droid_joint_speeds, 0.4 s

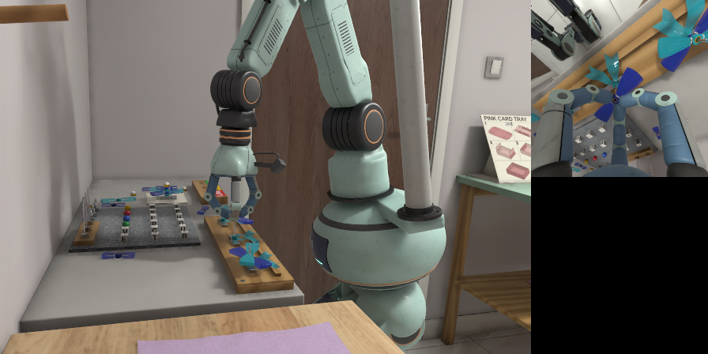R joints -35 8 130 -12 33 11, 269 201 67, 0 0 -100, 84 54 0, 7, tips 0 -19 133, 7 4 132, -7 4 133. Torso joints 177. Base. Camera 333 1022 314, -15 -97 -19, -99 14 4

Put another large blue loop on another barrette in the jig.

[0.00, 0.00, 0.02, -0.01, -0.03, 0.02, 1.00, 0.000, 0.000, 0.000, 0.000, 0.000, 0.000, 0.000, 0.000, 0.000, 0.000, 0.000, 0.000, 0.000]
